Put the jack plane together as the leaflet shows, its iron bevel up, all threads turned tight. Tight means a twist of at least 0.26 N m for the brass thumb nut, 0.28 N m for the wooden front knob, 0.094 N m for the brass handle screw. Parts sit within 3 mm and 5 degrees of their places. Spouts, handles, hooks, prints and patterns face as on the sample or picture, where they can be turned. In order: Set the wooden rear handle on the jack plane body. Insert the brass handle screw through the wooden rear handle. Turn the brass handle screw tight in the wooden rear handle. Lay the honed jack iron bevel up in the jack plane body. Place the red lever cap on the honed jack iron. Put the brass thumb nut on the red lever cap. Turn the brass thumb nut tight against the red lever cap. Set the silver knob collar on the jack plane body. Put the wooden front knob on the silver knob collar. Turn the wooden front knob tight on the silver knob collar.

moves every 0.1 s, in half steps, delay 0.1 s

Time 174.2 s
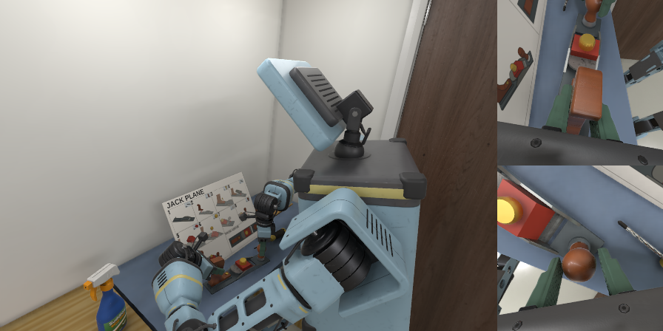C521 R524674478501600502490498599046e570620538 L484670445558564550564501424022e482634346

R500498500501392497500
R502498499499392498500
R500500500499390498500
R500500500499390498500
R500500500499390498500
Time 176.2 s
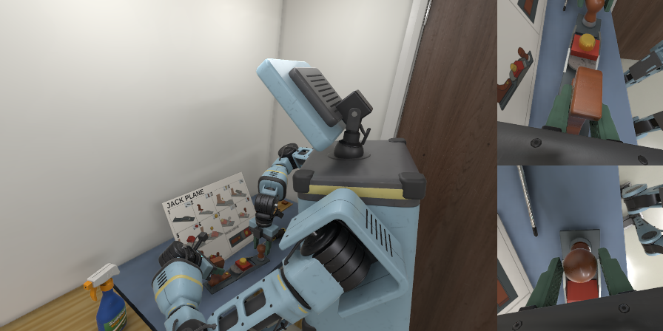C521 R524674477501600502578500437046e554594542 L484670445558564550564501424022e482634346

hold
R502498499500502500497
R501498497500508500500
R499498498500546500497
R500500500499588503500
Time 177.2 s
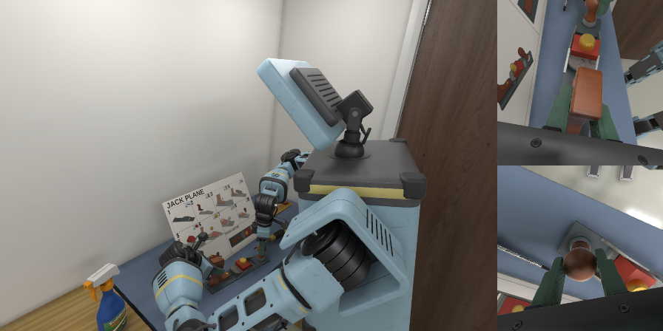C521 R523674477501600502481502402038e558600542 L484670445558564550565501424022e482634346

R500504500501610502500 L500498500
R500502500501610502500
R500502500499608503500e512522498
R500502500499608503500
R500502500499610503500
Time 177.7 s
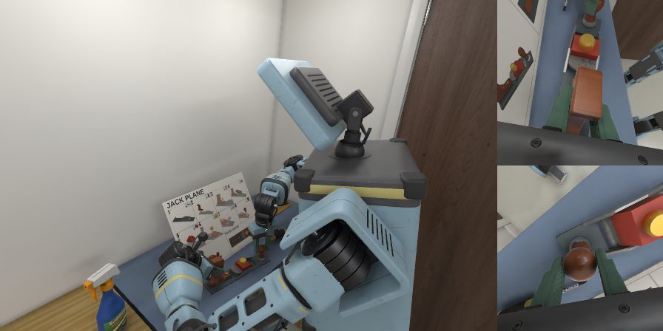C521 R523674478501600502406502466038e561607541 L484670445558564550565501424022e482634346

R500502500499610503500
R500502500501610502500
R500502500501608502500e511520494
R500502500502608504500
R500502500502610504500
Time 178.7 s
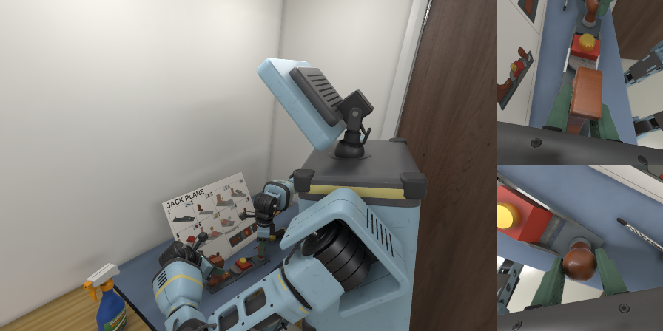C521 R523674478501600502518498598038e570621537 L484670445558564550565501424022e482634346

R500502500501608502500
R500502500501610502500
R500502500501610502500
R500502500501608502500
R500502500499608503500e516526483
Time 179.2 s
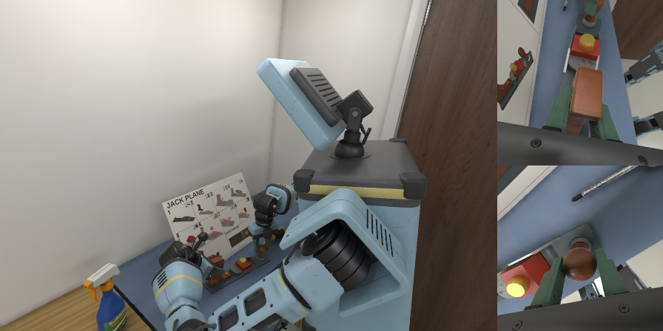C521 R523674478502600502594498535038e573628533 L484670445558564550565501424022e482634346

R500502500499602503500
R500502500501564502500
R500502500501522502500
hold
hold
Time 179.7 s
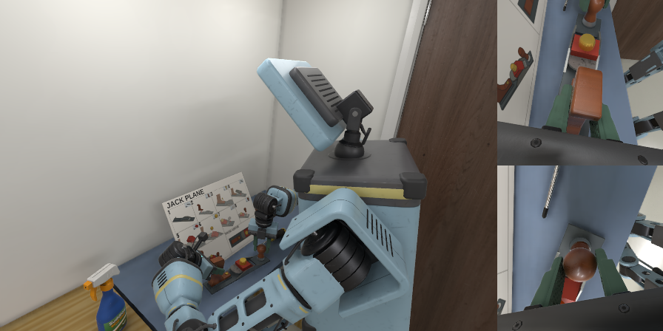C521 R524674478501600502597499475038e576634530 L484670445558564550565501424022e482634346

R501502502500498500508
R501502502500490500500
R500500500500452500500
R500498500500412500500
R500498500500394500500
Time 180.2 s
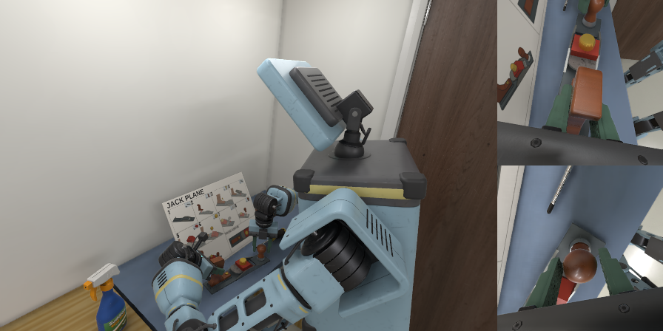C521 R524675478501600502600499500046e576632531 L484670445558564550565501424022e482634346

R500500500499390498500
R500500500499390498500
R500500500499392498500
R502500499499392498500
R500500500499390498500e483468515
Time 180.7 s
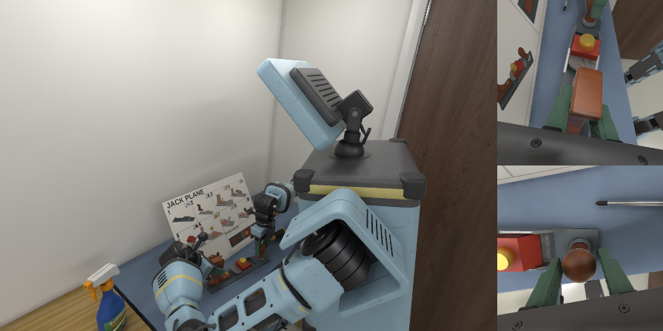C521 R523675478501600502550498586046e572625536 L484670445558564550565501424022e482634346

R500498500499392498500
R500498500500392500500
R502500499500390500500
R501500502501390497500
R500500500501392497500
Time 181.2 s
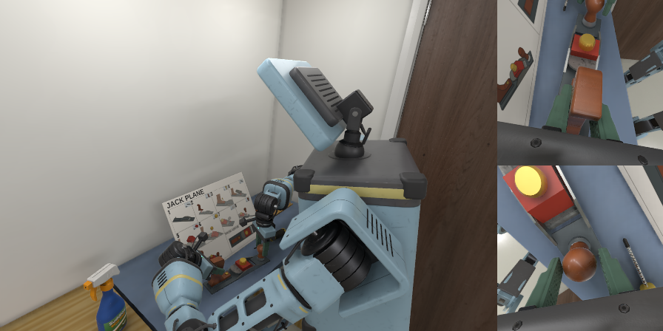C521 R524674478501600502450499587046e568617539 L484670445558564550565501424022e482634346

R500500500499392498500
R500500500499390498500e487470509
R501500502499392498500
R500500500499392498500
R502500499499392498500
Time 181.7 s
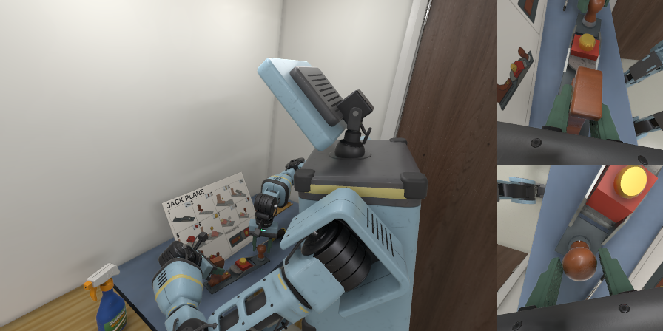C521 R523675478501600502400501502046e564610541 L484670445558564550565501424022e482634346

R502498499501390497500
R500500500501390497500
R500500500499392498500
R500500500499392498500e484472504
R500500500499390498500
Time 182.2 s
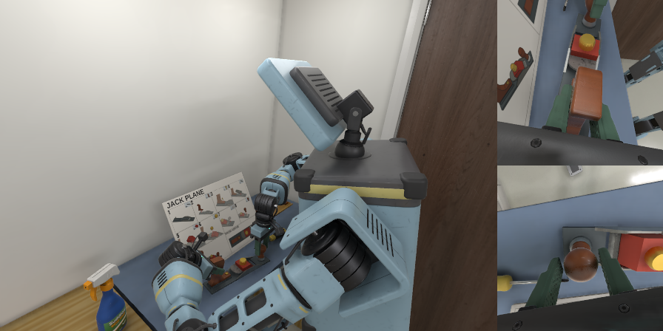C521 R524675478501600502448502414046e560604542 L484670445558564550565501424022e482634346

R500500500501390497500
R500498500501392497500
R502498499499392498500
R502500499499390498500
R500500500501398497500
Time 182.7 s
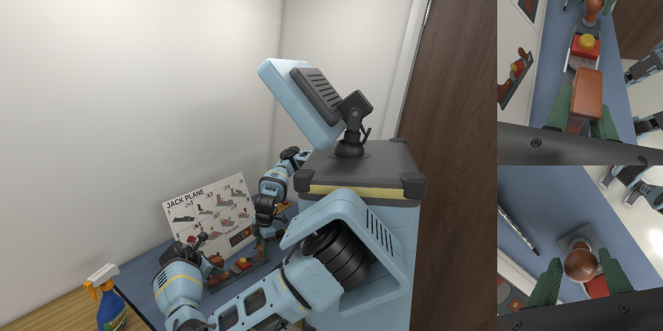C521 R524674478501600502548501412046e556597542 L484670445558564550565501424022e482634346

R500500500499438498500
R500500500500478500500
hold
hold
R500498500500502500497
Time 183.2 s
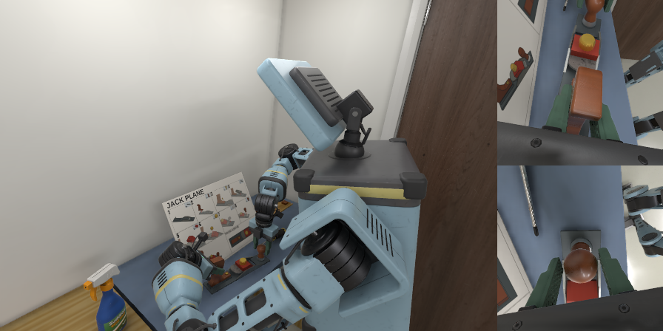C521 R523675478501600502578501437046e554594542 L484670445558564550565501424022e482634346

R499498498500508500500
R499498498500546500500e503504501
R502500499501588502497
R501502502501606502500
R500502500499610503497
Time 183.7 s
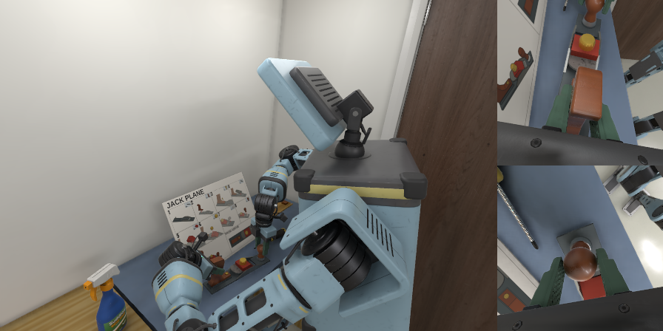C521 R523674477501600502543502410040e555596542 L484670445558564550565501424022e482634346

R500502500499610503500
R500502500499608503497e512520501
R500502500501608502500
R500502500501610502500
R500502500501610502500
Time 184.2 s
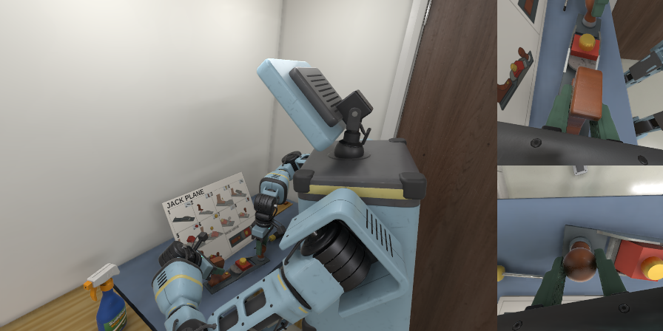C521 R523674478501600502443502418037e559603542 L484670445558564550565501424022e482634346

R500502500499610503500
R500502500499608503500
R500502500501608502500
R500502500502610504500e512520496
R500502500502608504500
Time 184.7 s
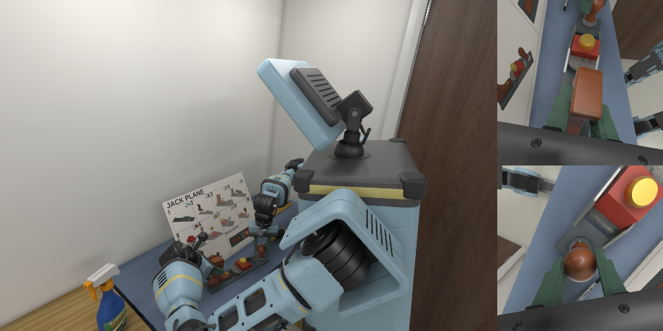C521 R523675478502600502400502508037e563610541 L484670445558564550565501424022e482634346

R500502500499610503500
R500502500499610503500
R500502500502608504500
R500502500502608504500e511522492
R500502500501610502500
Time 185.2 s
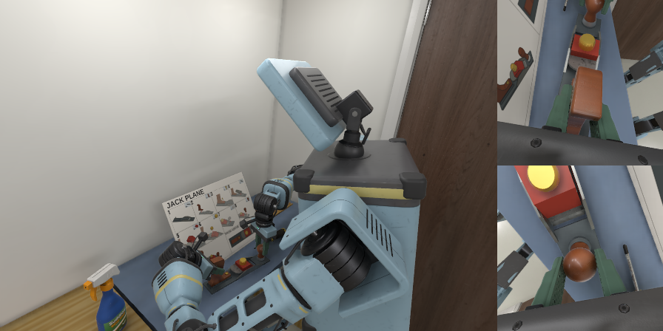C521 R523675478501600502456499590037e567617539 L484670445558564550565501424022e482634346

R500502500501610502500
R500502500501610502500
R500502500501608502500
R500502500501608502500
R500502500501610502500e513524486
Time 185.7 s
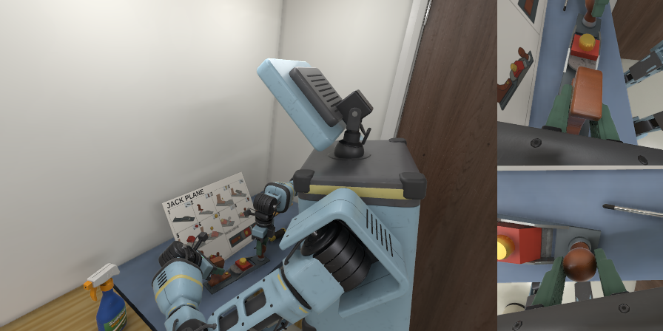C521 R523675478502600502555498583037e571624536 L484670445558564550565501424022e482634346

R500502500501610502500
R500502500501608502500
R500502500502610504500
R500502500502602504500
R500502500499562503500
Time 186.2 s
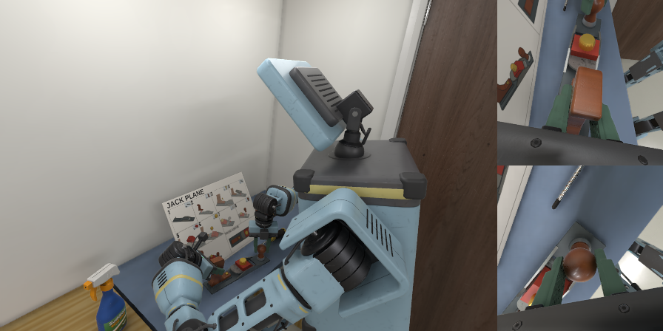C521 R523675478501600502600499494037e575632531 L484670445558564550565501424022e482634346

R500502500498522501500
hold
hold
R501500502500498500509
R501500502500490500500
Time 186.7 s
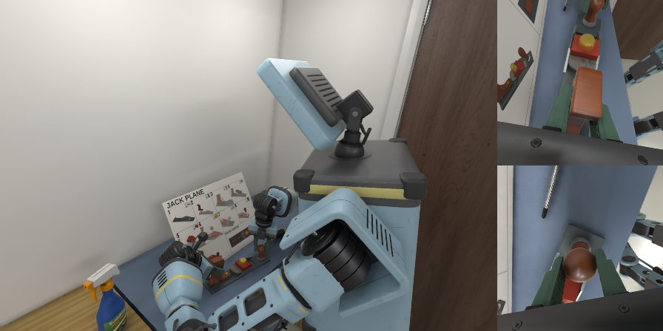C521 R523675478501600501597499475038e577634529 L484670445558564550565501424022e482634346

R501500502500456500500
R500500500500418500500
R500498500500402500500e482466523
R500498500499400498500
R500500500499400498500
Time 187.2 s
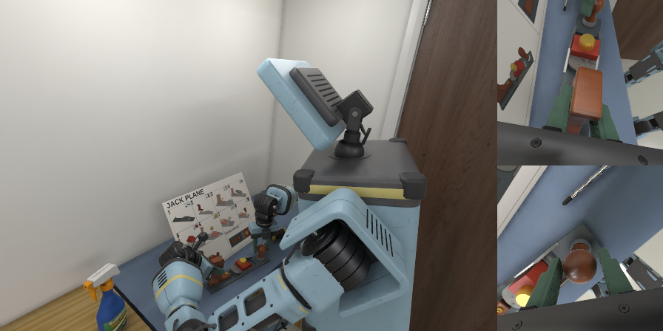C521 R523675478501600502593499536046e575629533 L484670445558564550565501424022e482634346

R500500500499400498500
R502500499502400499500
R500500500500400500500
R500500500499400498500
R500500500499400498500
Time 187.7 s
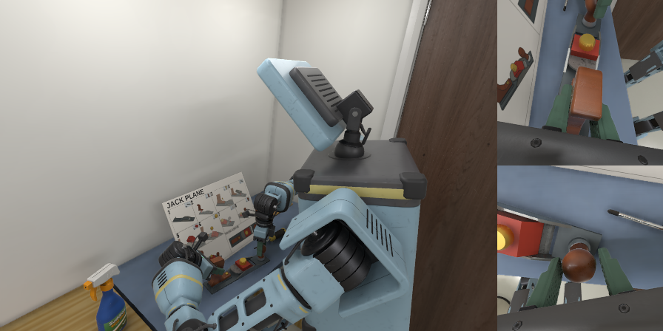C521 R523675478501600502524498597046e571622537 L484670445558564550565501424022e482634346

R502500499499400498500
R500500500499400498500e483472511
R500500500499400498500
R500498500499400498500
R500498500500400500500
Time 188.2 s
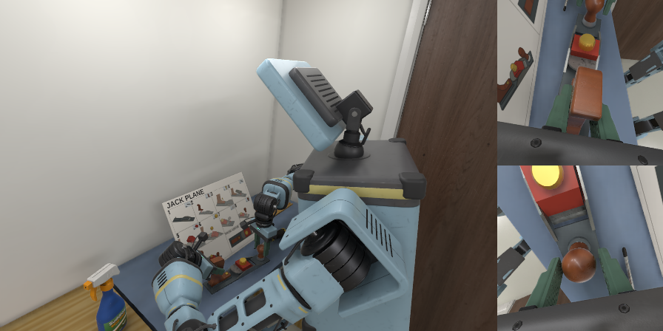C521 R523675478501600501434500575046e567616540 L484670445558564550565501424022e482634346

R501500502500408500500
R502500499499444498500
R502500499500480500500
hold
hold
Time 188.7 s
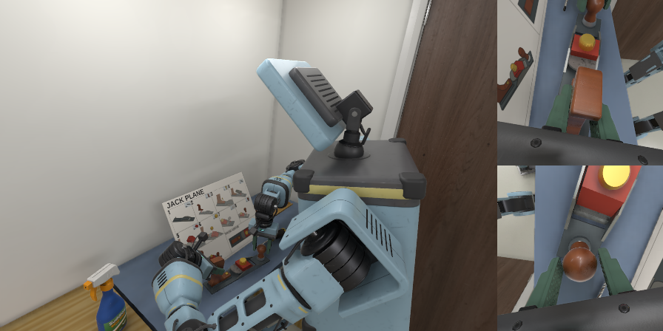C521 R523675478501600502405500530046e565612541 L484670445558564550565501424022e482634346

R500500500500500500497
hold
R499500498500500500497
hold
R502498499500502500497
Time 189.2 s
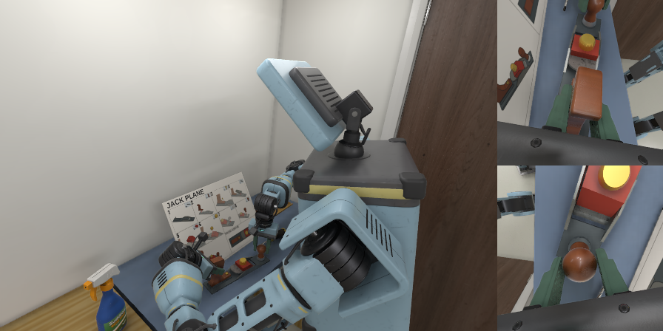C521 R523675478501600502405500530040e565612541 L484670445558564550565501424022e482634346

hold
R500498500500500500497
hold
R500498500500506500500
R500500500500540500500
R500500500500576500500
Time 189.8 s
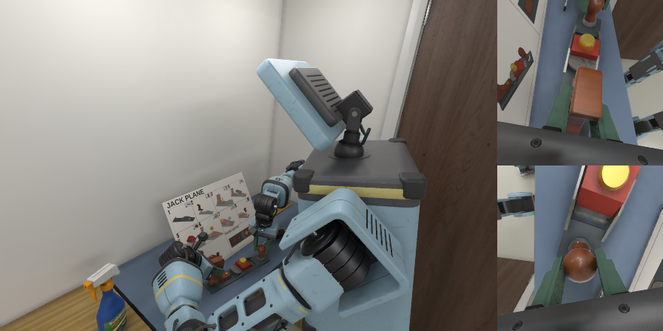C521 R523675478501600502405500533037e565612541 L484670445558564550565501424022e482634346

R500500500501592502500e509516495
R500502500501596502500
R500502500501596502500
R500502500501588502500
R500502500501554502500
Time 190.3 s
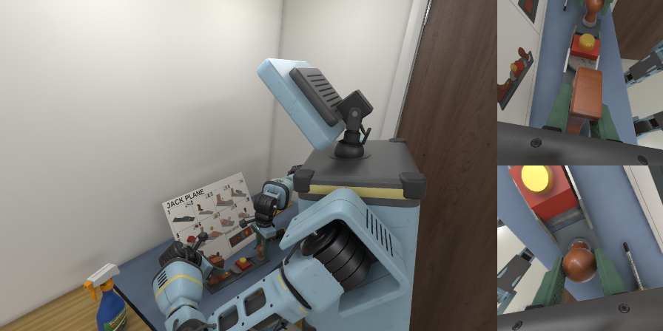C521 R523675478501600502460499592037e568617539 L484670445558564550565501424022e482634346

R500502500500520500500
hold
hold
R500502500501524502494
R500502500501548502500
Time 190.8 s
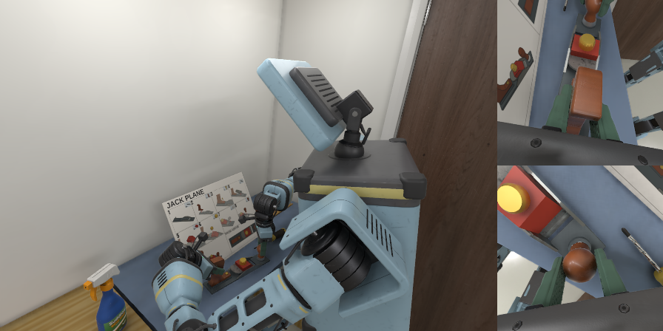C521 R523675478501600501484499599037e569619538 L484670445558564550565501424022e482634346

R500502500501548502500
R500502500500538500500
R500502500500528500500e502500499
R500502500500520500500
hold
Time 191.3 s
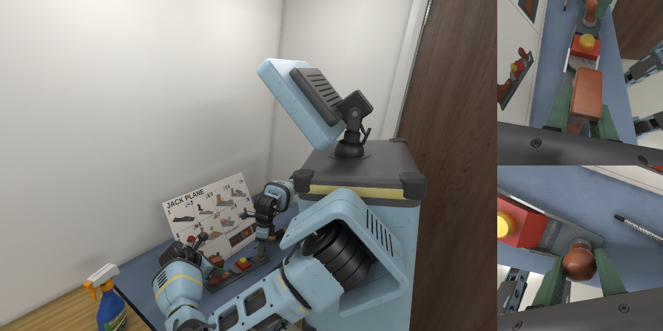C521 R523675478501600502519498598037e570621537 L484670445558564550565501424022e482634346

hold
R500502500500504500528 L499496498500500500524
hold
hold
hold
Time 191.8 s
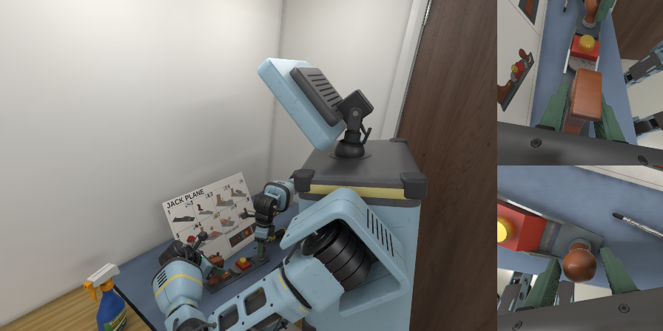C521 R523675478501600502524498597058e570621537 L483669445558564550564501423038e482634346

R500498500 L499500498
R500486500 L495488496
R500472500 L489472492
R500462500 L483458489
R499454498 L482450487
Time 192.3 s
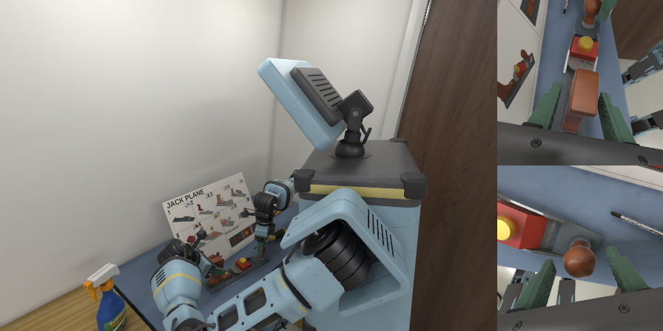C521 R523672478501600502524498597065e569620538 L482667444558564550564500424046e481633345

R498442501 L482450487
R500434500 L481450485
R500434500e473458514 L483446480
R500438500e472450515 L488442472
R500452500e480462510 L497440459
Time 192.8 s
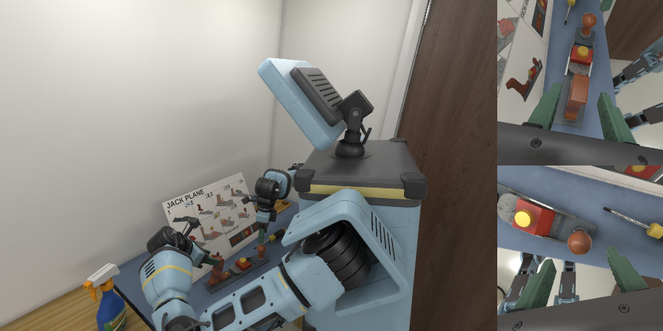C521 R523656478501600502524498597065e565613540 L477652439558564550565501424046e477627342

R500468500e487474505 L505434450500500500500
R500484500e493486504 L510436445
R500496500e498494501 L509440448
L507454461
L504470473
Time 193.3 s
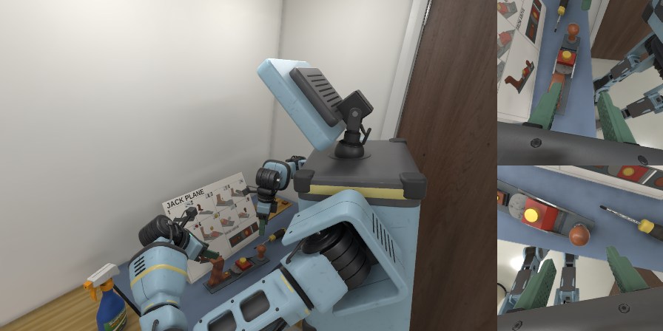C521 R523649478501600502524498597065e562607542 L479635426558565550565501424046e475620330

L502486487
hold
hold
hold
hold
hold
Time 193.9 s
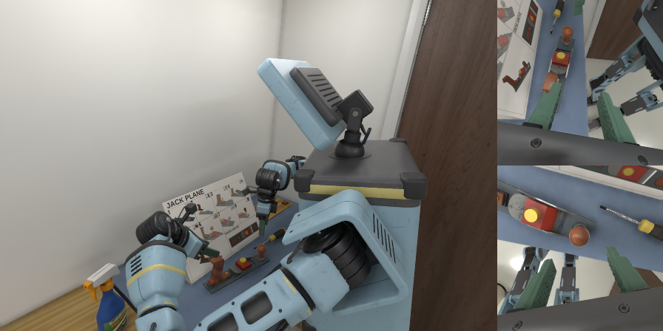C521 R523649478501600502524498597065e562607541 L479631422558564550565500424046e475618327

R498498501 L500502500
hold
L500502500
hold
hold
hold
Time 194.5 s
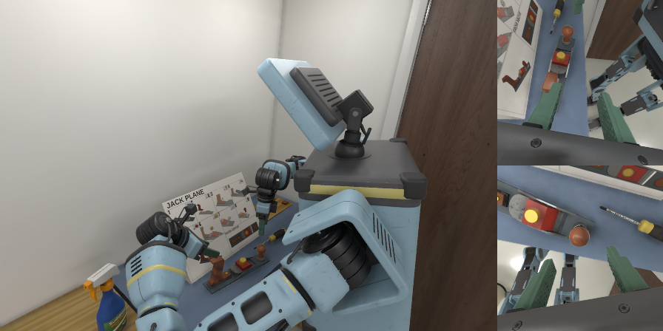C521 R523649478501600502524498597065e562607542 L479632422558564550565500424046e476618327

hold
hold
hold
hold
hold
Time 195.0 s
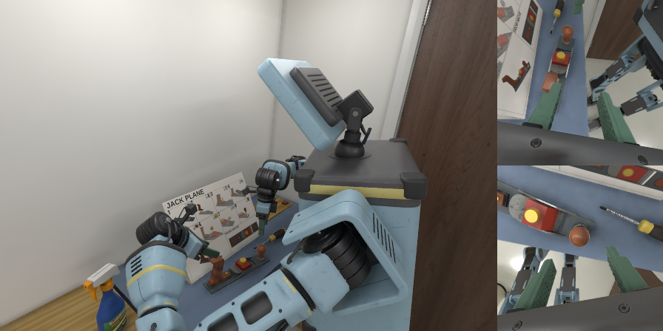C521 R523649478501600502524498597065e562607541 L479632422558564550565500424046e476618327

done
